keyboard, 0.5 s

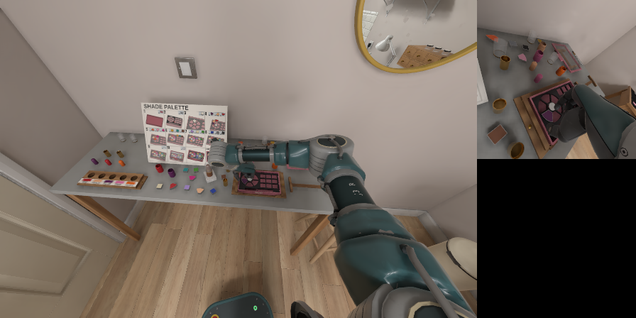R 20 568 437, -1 100 0, 89 1 45, 19, tips 15 23 125, 15 70 125, 7 44 74, -10 41 66, -21 39 59. Base. Camera 629, 0 72 69, 100 0 0

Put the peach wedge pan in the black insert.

> a89 r9 s30 q26 z3
